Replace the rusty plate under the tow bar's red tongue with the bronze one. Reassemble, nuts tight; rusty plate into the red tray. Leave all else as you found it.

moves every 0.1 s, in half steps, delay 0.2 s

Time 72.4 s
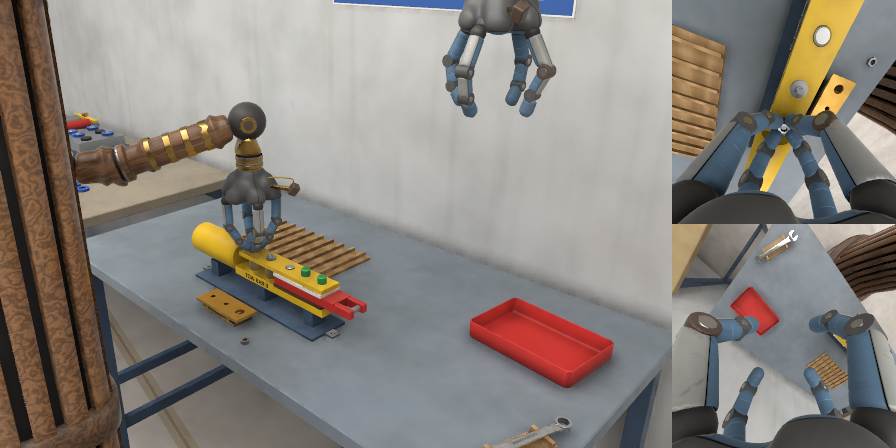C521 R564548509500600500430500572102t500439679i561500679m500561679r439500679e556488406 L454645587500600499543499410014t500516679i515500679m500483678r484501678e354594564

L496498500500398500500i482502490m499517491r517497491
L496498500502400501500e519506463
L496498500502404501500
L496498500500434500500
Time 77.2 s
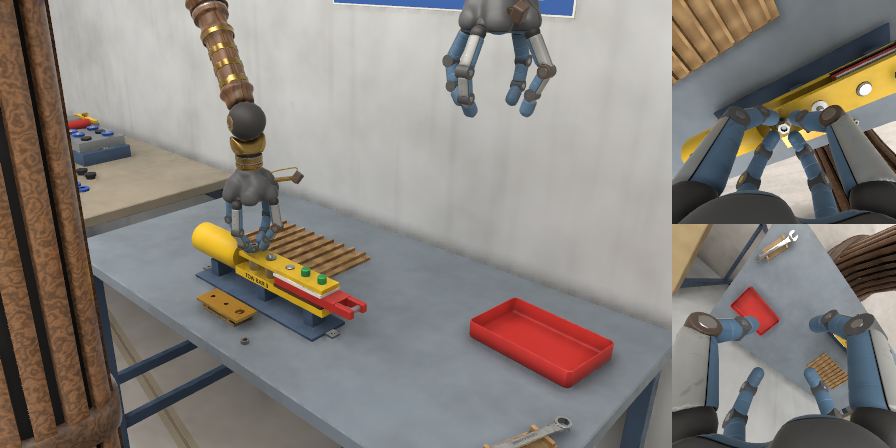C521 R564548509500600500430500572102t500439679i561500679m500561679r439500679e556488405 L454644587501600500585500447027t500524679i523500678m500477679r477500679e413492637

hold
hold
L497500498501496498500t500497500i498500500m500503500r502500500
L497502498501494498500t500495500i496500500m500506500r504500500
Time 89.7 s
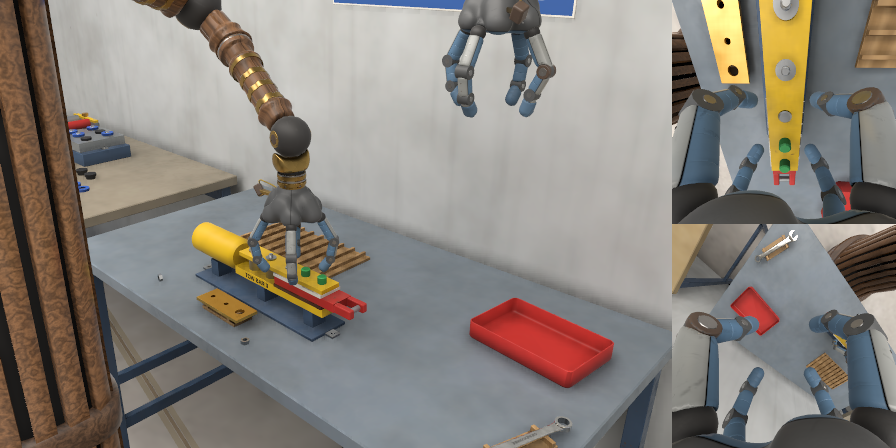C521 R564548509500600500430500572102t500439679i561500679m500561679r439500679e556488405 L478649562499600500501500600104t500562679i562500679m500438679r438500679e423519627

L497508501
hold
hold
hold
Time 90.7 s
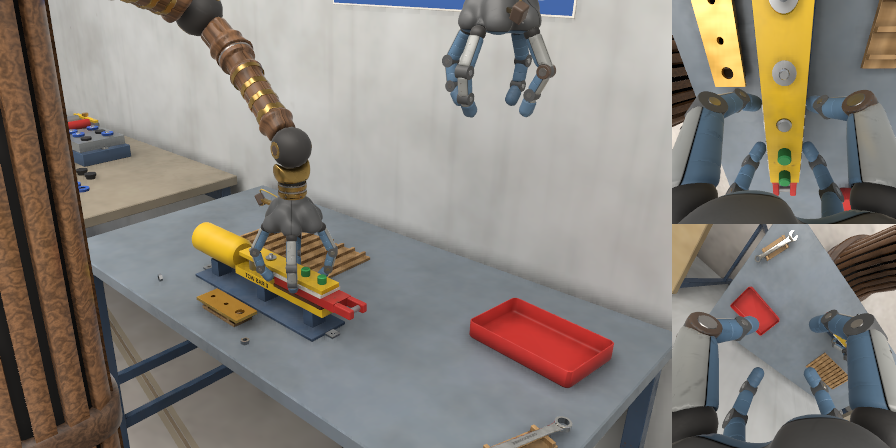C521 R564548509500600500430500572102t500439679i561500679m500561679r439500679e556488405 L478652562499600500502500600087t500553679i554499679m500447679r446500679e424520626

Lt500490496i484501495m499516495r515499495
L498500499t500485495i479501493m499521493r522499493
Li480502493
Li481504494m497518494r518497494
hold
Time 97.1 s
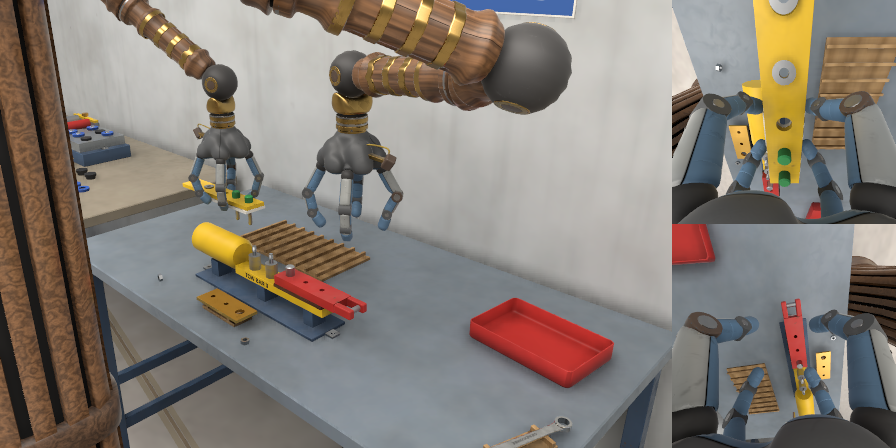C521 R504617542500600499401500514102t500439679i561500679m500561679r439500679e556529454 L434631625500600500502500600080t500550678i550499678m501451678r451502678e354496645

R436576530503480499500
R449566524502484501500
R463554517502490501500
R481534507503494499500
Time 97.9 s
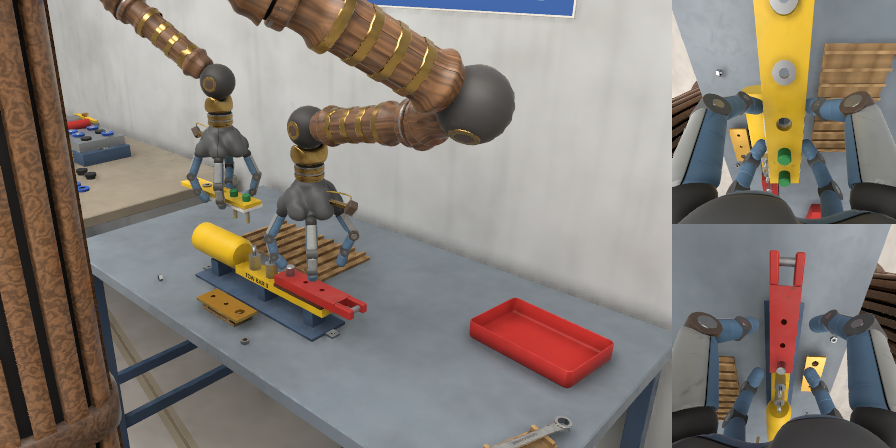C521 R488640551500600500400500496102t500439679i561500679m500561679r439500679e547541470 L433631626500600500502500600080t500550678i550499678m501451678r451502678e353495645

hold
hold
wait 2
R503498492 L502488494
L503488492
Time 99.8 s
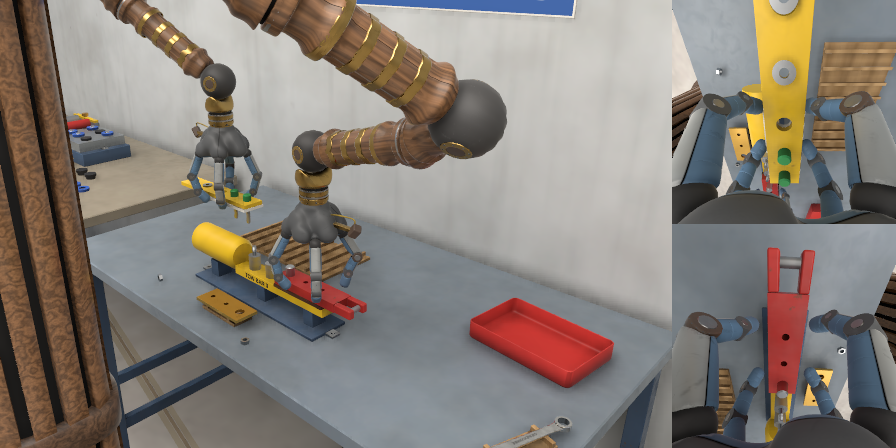C521 R490653551500600500400500496102t500439679i561500679m500561679r439500679e544547469 L433630626500600500502500600080t500550678i550499678m501451678r451502678e354495645

hold
hold
Rt500501500i499500500m500499500r501500500
Rt500506500i494500500m500494500r506500500
Rt500512500i488500500m500488500r512500500
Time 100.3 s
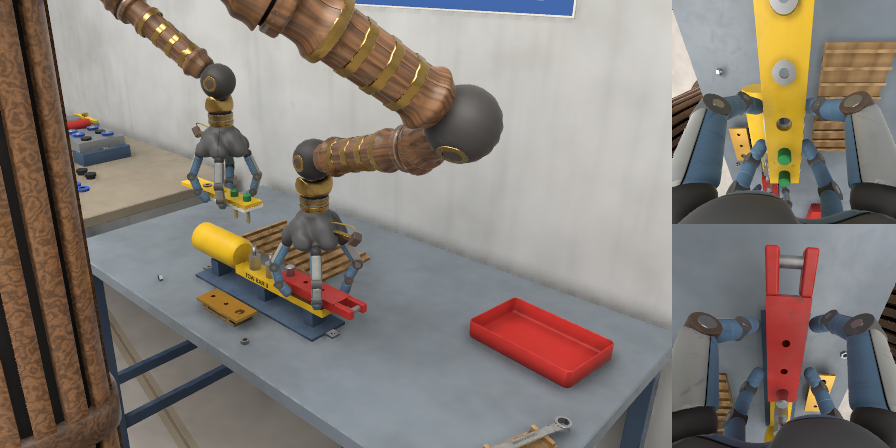C521 R490655551500600500400500496102t500440679i561500679m500561679r439500679e543548469 L433630626500600500502500600080t500550678i550499678m501451678r451502678e354495645

Rt500512500i488500500m500488500r512500500
Rt500513500i488500500m500488500r512500500
Rt500513500i502499500m500488500r512500500
Rt500502499i495499498m500496498r504500498
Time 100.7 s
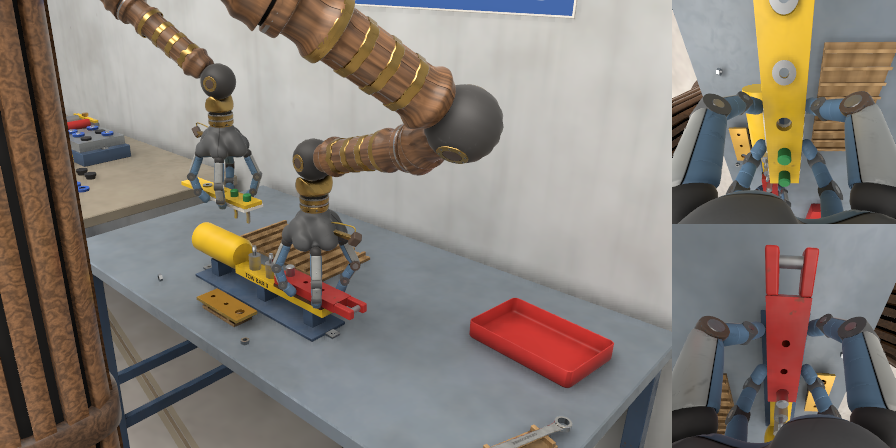C521 R490655550500600500400500496079t500452679i552501679m500550679r450500679e543548469 L433630626500600500502500600080t500550678i550499678m501451678r451502678e354495645

Rt500509495i479499493m499483493r517501493
Rt500518491i464499486m498470486r529502487
Rt500523490i461498484m498465484r535503484
R500496496500500500500t500522490i468493486m495469486r535505484
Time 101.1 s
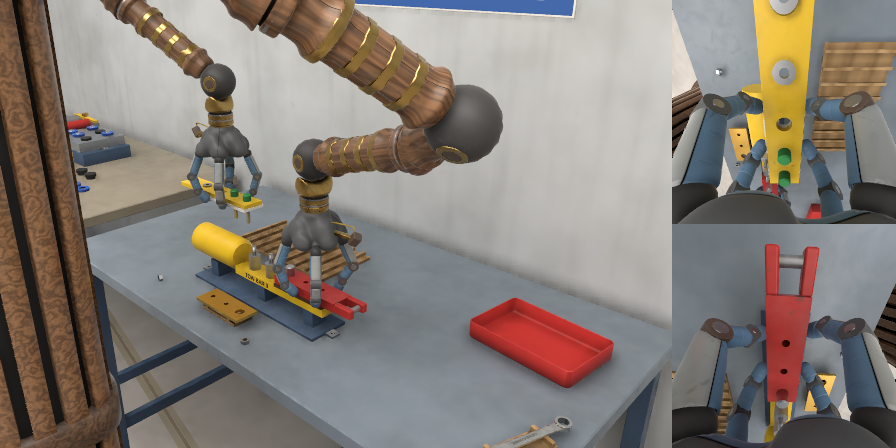C521 R490655551500600500400500496067t500457678i546505678m503543677r454497678e543548469 L433630626500600500502500600080t500550678i550499678m501451678r451502678e353495645

R500496496i473489488m493471487r530508486
Ri473487488m492471487r526511488
Ri473485488m491471487r526512488
hold
Ri473483488m490471487r526513488
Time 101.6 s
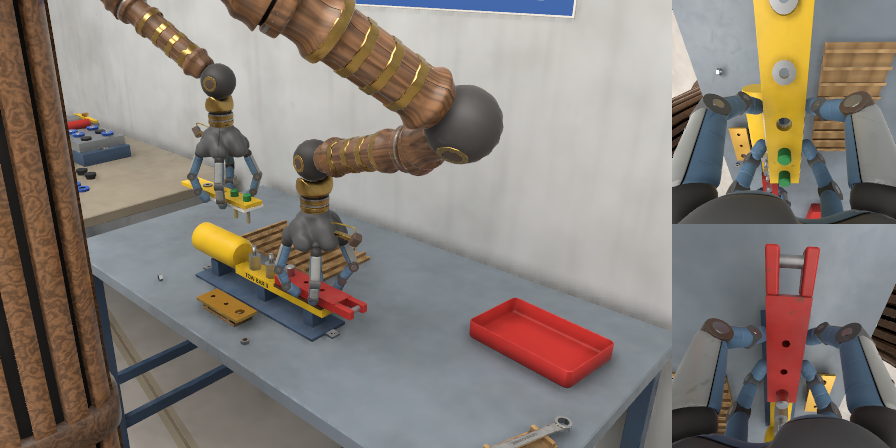C521 R490656551500600500400500496064t500458678i542507677m505541677r460494677e543548469 L433630626500600500502500600080t500550678i550499678m501451678r451502678e354495645

Ri473482488r526514488
hold
Ri473480487m488471486r526516487
hold
Rt500522490i473478487r526517487
Rt500521490i473477487m487471486r527518487
hold
Ri473476487m486472487r527519487
Rm485472486r527520486
hold
Rm484472486r527522486
hold
R499494497
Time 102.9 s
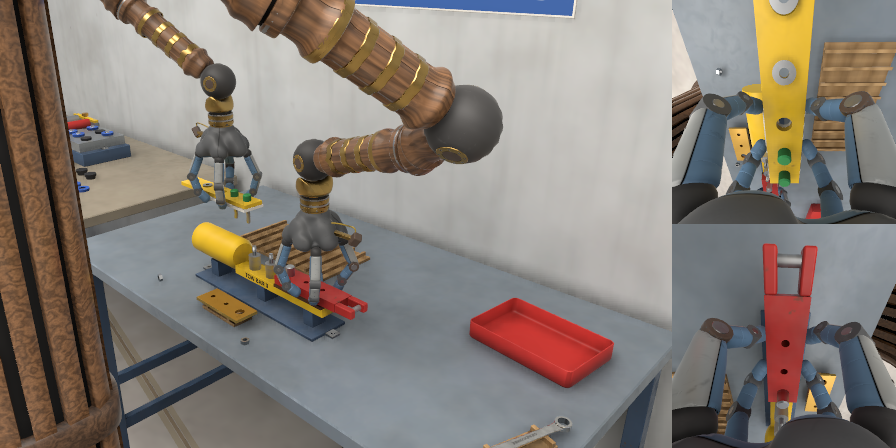C521 R490656551500600500400500496064t500458677i543506677m505541677r460495677e543548469 L433630626500600500502500600080t500550678i550499678m501451678r451502678e353495645

Rt501522490i473476487m482471486r527523486
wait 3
R499492494t501522490m480471485r528523485
R499490494
R499488497
R499486497
R499482497t501522490i474476487m479471485
R500478496
R499478497t501522490m478471485
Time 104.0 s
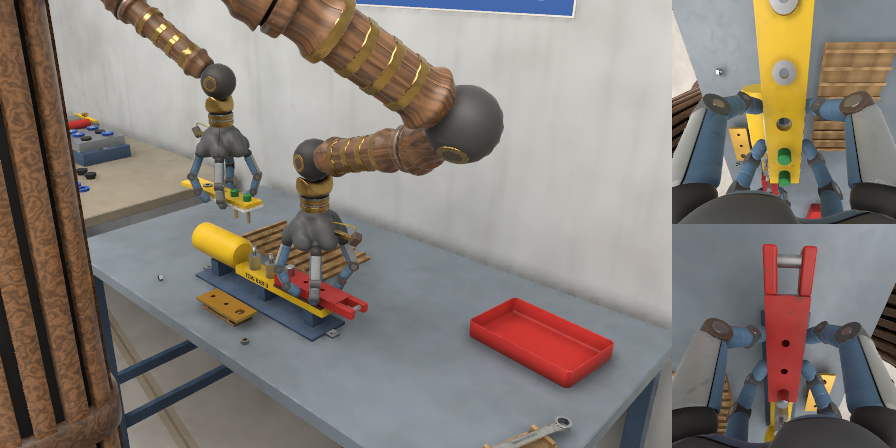C521 R490655551500600500400500496064t500458678i543506677m505542677r460495677e544548469 L433630626500600500502500600080t500550678i550499678m501451678r451502678e353495645

R499478497
R499468497
R500468496e509484508
R499472494e506488509
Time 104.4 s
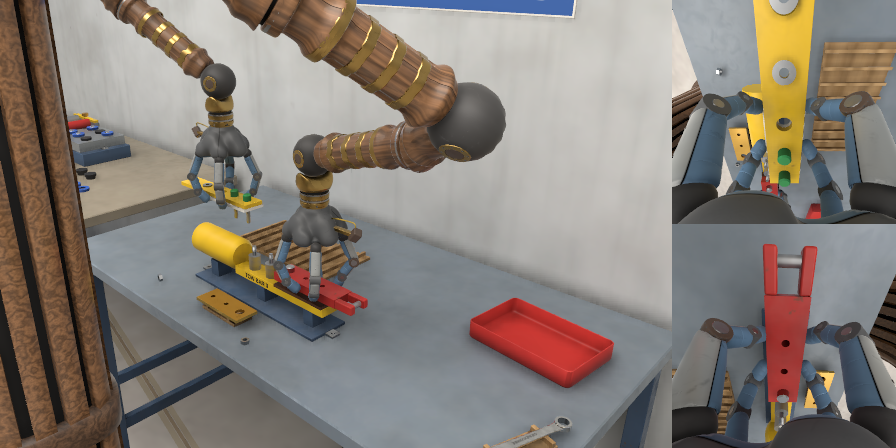C521 R490652551500600500400500496064t500458678i543506677m505542677r460495677e545546468 L433630626500600500502500600080t500550678i550499678m501451678r451502678e353495645

R499476494t501522489m477471484e503492507
R499476497e503492507
R499476497e503490507
R499476497e504490505
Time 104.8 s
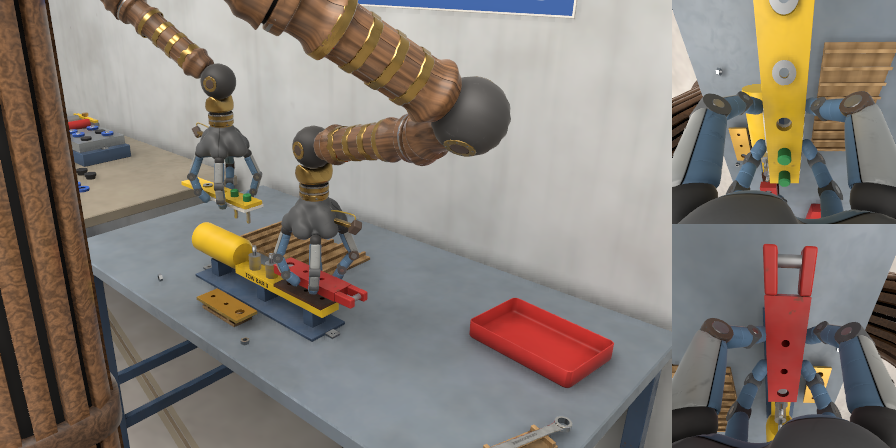C521 R490649551500600500400500496064t500458677i543506677m504542677r460495677e546545468 L433630626500600500502500600080t500550678i550499678m501451678r451502678e353495645

R499476497e506490506
R500476496e506490506
R500476496e504490505
R500474496t501522489i473476486e504490505
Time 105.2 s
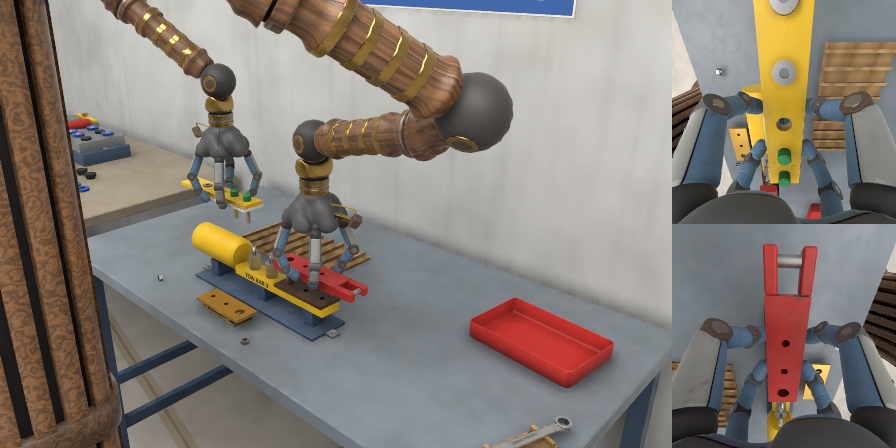C521 R490646551500600500400500496064t500458677i543506677m504542677r460495677e546544469 L433630626500600500502500600080t500550678i550499678m501451678r451502678e353495645

R499474497t501522489e505490508
R499474497t501522489e505490508
R504474500t501522489e505488508
R511476505t501522489e505488508
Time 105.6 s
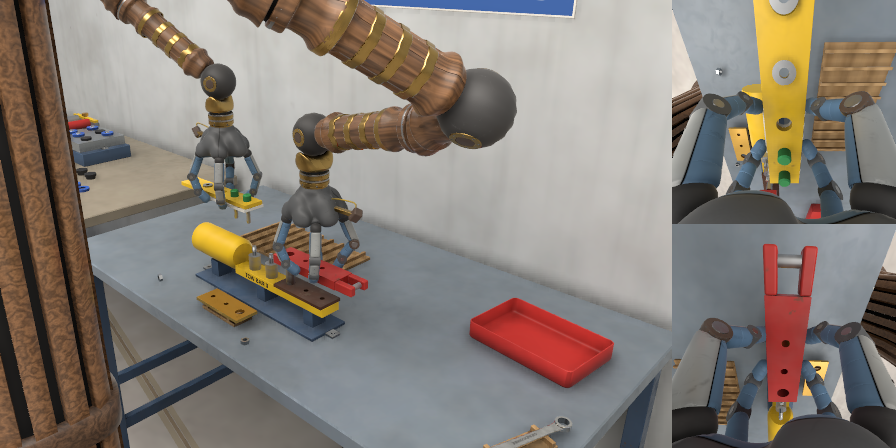C521 R490642551500600500400500496064t500458677i543506677m504542677r460495677e547542468 L433630626500600500502500600080t500550678i550499678m501451678r451502678e353495645

R517478511t501522489r527523485e505486510
R522482514t501522489e504488512
R529486518t501522489e503488514
R533488523t501522489e502488516
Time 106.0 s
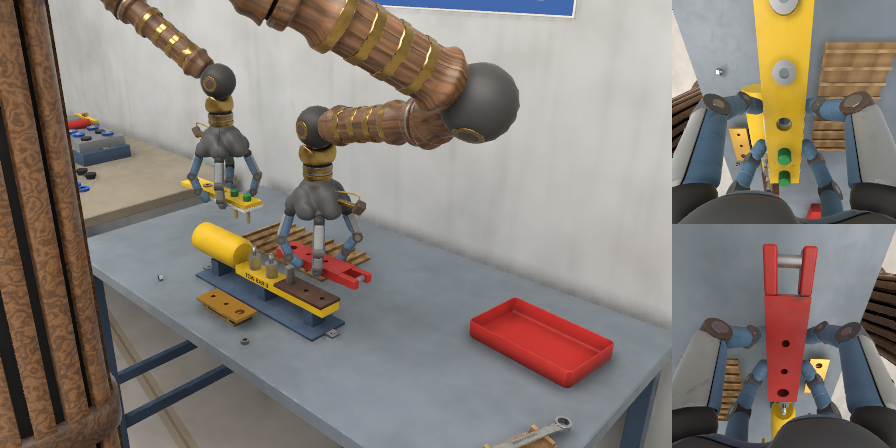C521 R492639553500600500400500496064t500458677i543506677m504542677r460495677e548540469 L433630626500600500502500600080t500550678i550499678m501451678r451502678e353495645

R538488527501502498500t501522490r527523486e503486518
R538488527t501522490e503488518
R536488526t501522490e501490517
R536488526t501522490e500490519
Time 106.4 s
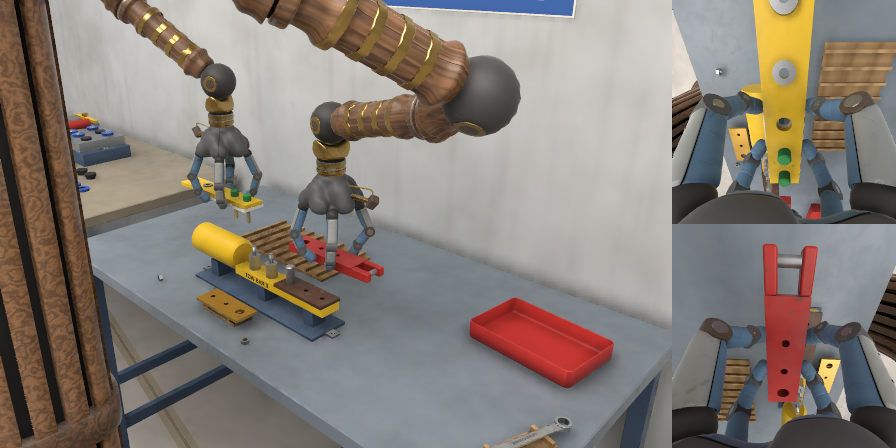C521 R501639559500600500400500497064t500458677i543506677m504542677r460495677e549538472 L433630626500600500502500600080t500550678i550499678m501451678r451502678e353495645

R534490524t501522490e500490519
R533492523501502498500t501522490i472476486e500492519
R527496517t501522490e497496519
R523502512t501522490e496498517
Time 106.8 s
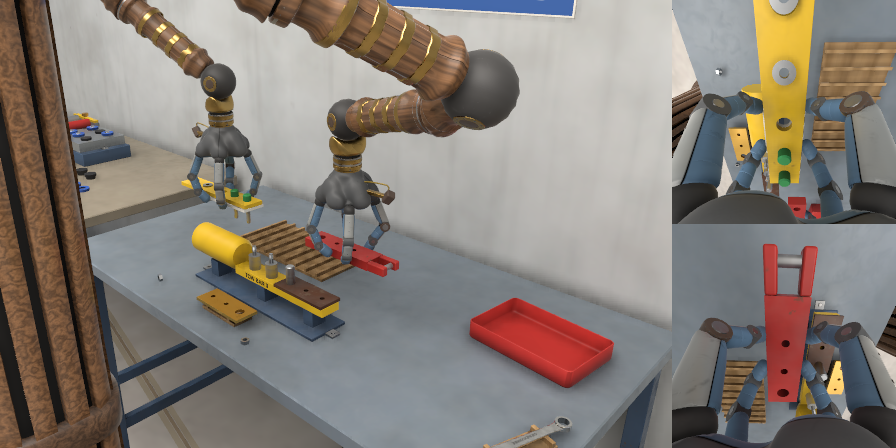C521 R508639565500600500400500497064t500458677i543506677m504542677r460495677e549537474 L433630626500600500502500600080t500550678i550499678m501451678r451502678e353495645

R516508508t502523490e493504515
R509512504t502523490e491508513
R503516499t502523490e491510511
R501520498t502523490e491512511
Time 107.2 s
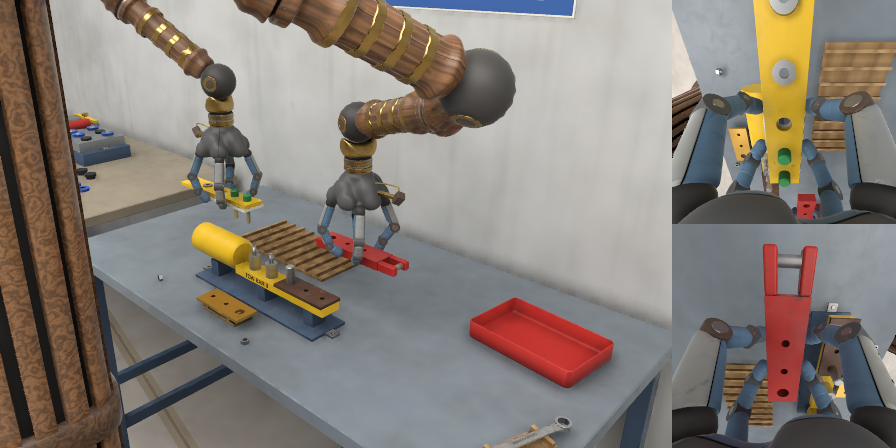C521 R513642569500600500400500497064t500458677i543506677m504542677r460495677e548537476 L433630626500600500502500600080t500550678i550499678m501451678r451502678e353495645

R499522497t502523490e490512512
R500522496t502523489e491512511
R499520494t502523489e489512510
R499520494t502523489e488512511
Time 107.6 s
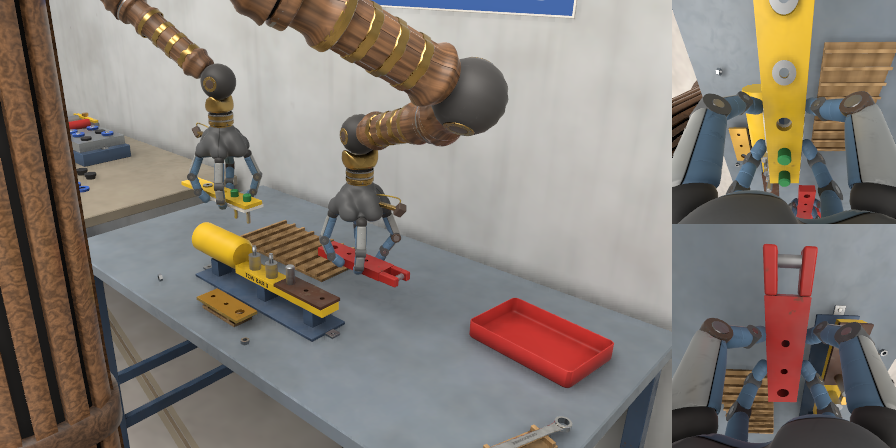C521 R514649570500600500400500497064t500458677i543506677m504542677r460495677e546540477 L433630626500600500502500600080t500550678i550499678m501451678r451502678e353495645

R499520497t502523489e488512511
R499522497t502523489e488514511
R499522494t502523489e488514511
R499520494t502523489e490512512
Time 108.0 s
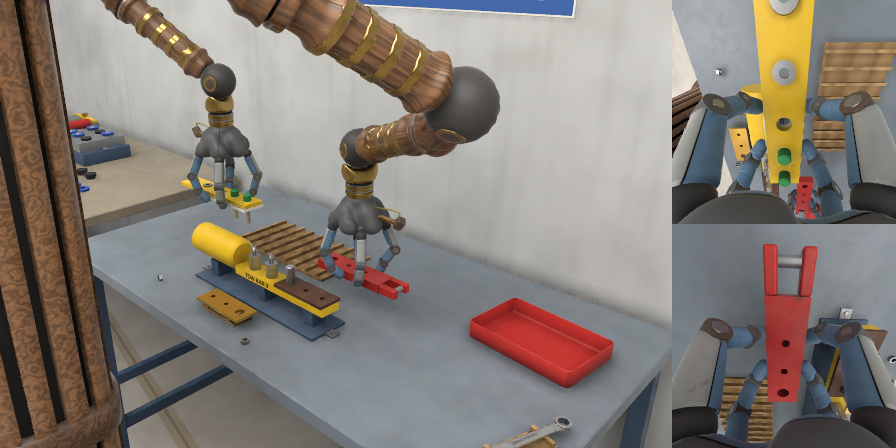C521 R514657570500600500400500497064t500458677i543506677m504542677r460495677e543545478 L433630626500600500502500600080t500550678i550499678m501451678r451502678e353495645

R500520496t502523489e490512512
R499520497t502523489e487512513
R498518496t502523489e487512513
R498516496t502523489e489510514
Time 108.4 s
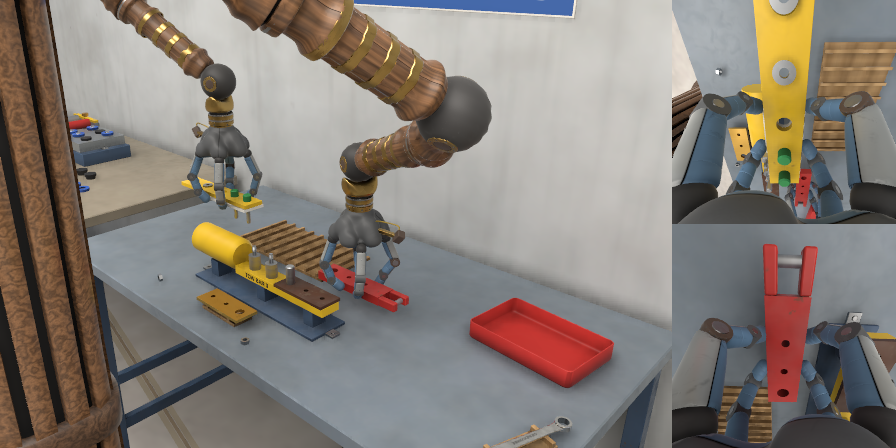C521 R514664569501600500400501498064t500458677i543506677m504542677r460495677e540548479 L433630626500600500502500600080t500550678i550499678m501451678r451502678e353495645

R500514496t502523489e490510512
R500512496t502523489e490510512
R499508497t502523489e490508512
R500506496t502523489e492506512
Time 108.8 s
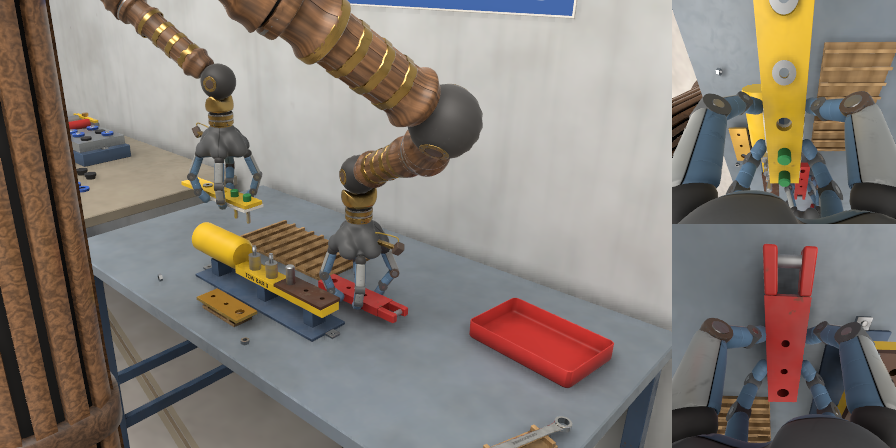C521 R514670570501600500400501497064t500458677i543506677m504542677r460495677e539550480 L433630626500600500502500600080t500550678i550499678m501451678r451502678e353495645

R500500496t502523489e495502511
R498498496t502523489e495502511
R499494497t502523489e497500512
Rt502523489e496500509
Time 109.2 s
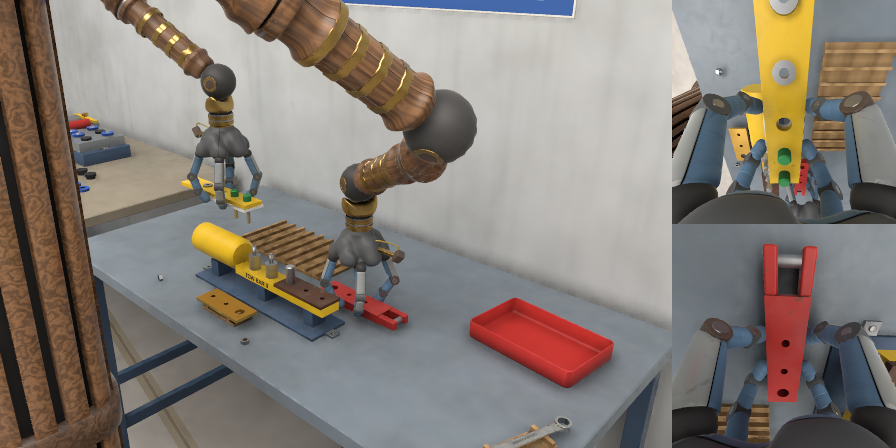C521 R514674569500600500400500498064t500458677i543506677m504542677r460495677e537552481 L433630626500600500502500600080t500550678i550499678m501451678r451502678e353495645

Rt502523489
R500490496500500500500t502523489
Rt502523489
Rt502523489
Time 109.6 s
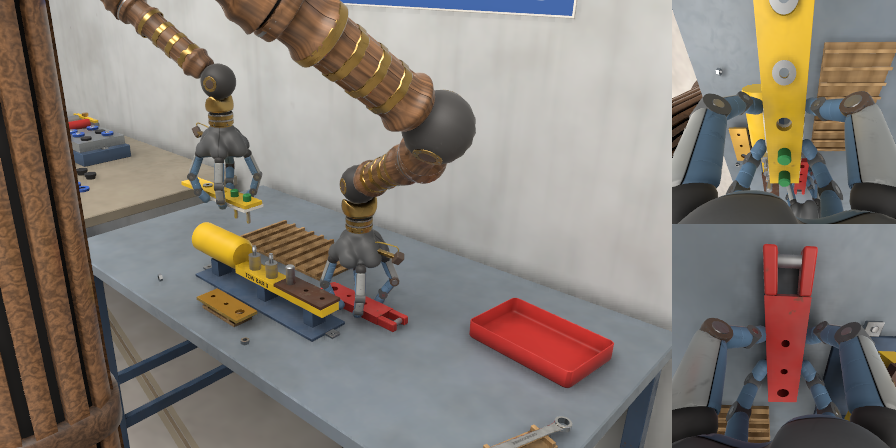C521 R514675570500600500400500498064t500458677i543506677m504542677r460495677e537552481 L433630626500600500502500600080t500550678i550499678m501451678r451502678e353495645

Rt502523489
Rt502523489
Rt502523489
Rt502523489
R498498496t501518492i477484490m486475489r522515490
Rt501506498i492495498m496492498r507504498
R498496496t500499500i501500500m500501500r499500500
Rt500499500i501500500m500502500r499501500
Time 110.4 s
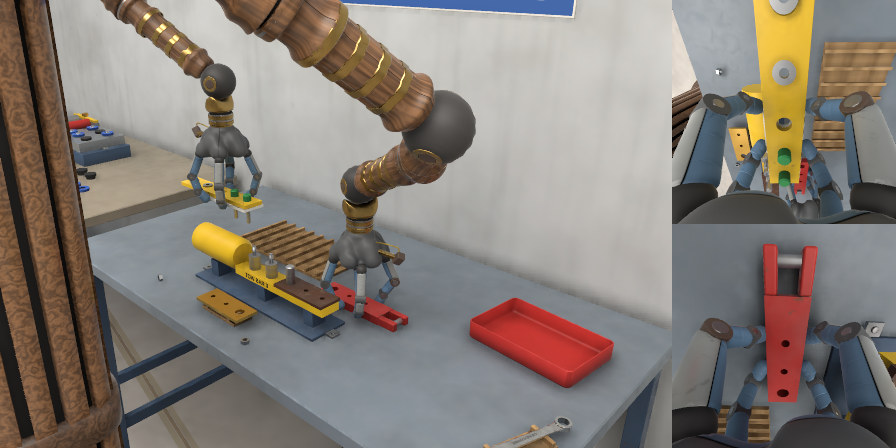C521 R514675570500600500400500498065t500457677i543506677m505541677r460495677e537552481 L433630626500600500502500600080t500550678i550499678m501451678r451502678e353495645

R499496494t500499500i502499500m499502500r498502500
R499490494t500498500i502499500m499502500r498502500
R499478494t500495499i506497500m498507500r493503500
R498458496t500487500i514495501m496514501r485505501
